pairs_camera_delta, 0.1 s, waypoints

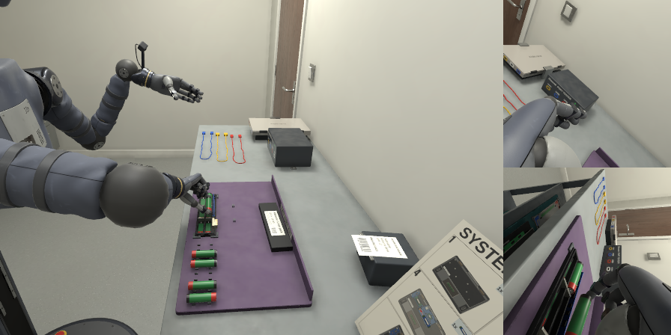R -137 110 915, 67 58 47, -12 -54 83, 40, tips 15 10 124, 15 84 125, 7 45 63, -10 43 56, -22 42 51. L -221 -251 1029, 72 63 -29, -55 28 -78, 96, tips 15 12 123, 21 -106 124, 4 -106 125, -13 -107 122, -28 -104 102. Camera 566, 4 -90 -44

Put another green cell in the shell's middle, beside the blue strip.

R: position x=-1 y=+0 z=+3 rotation rx=+0.2 ry=+0.3 rz=+0.1 grip=-15 thumb thumb_x=+1 thumb_y=+18 thumb_z=-1 index index_x=+2 index_y=-18 index_z=-2 middle middle_x=+0 middle_y=+0 middle_z=+0 ring ring_x=+0 ring_y=-1 ring_z=+0 little little_x=+1 little_y=-1 little_z=+1 | L: position x=+0 y=+0 z=-2 rotation rx=+0.1 ry=+0.1 rz=+0.0
